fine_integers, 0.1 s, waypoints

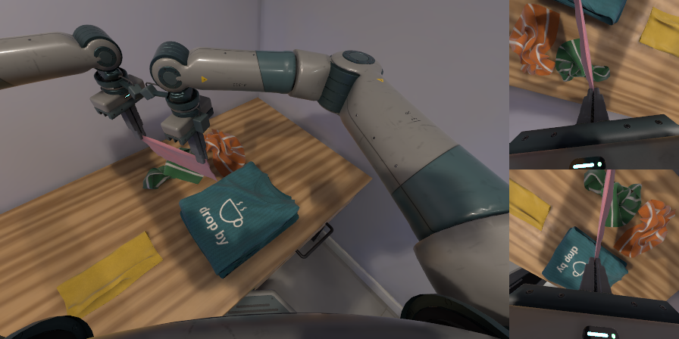R 524 132 1040, 0 0 -100, 89 -46 0, 3. L 634 341 1042, 6 12 -99, -89 46 0, 3. Base. Head -3 52. Camera 134 -1 1479, 61 -3 -79, -5 -100 0
52436,13219,104008,26865,16275,17,265,63362,34147,104216,-15775,25783,1094,266,0,0,0,-499,9061

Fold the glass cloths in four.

52373,13103,104051,26932,16196,39,521,63327,34081,104283,-15672,25892,1078,534,-7187,3410,1830,-368,8941
